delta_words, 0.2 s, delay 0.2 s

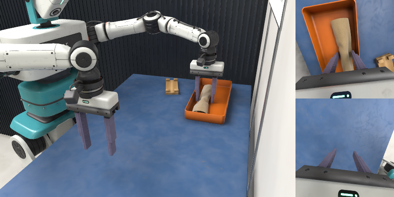R -155 420 543, -1 100 -1, -93 0 37, 70. L 225 498 948, 1 100 1, -93 0 36, 52. Base. Camera 515, -2 45 89, 100 5 0

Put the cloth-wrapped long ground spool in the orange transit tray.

R right 0 L up 39 B500500500
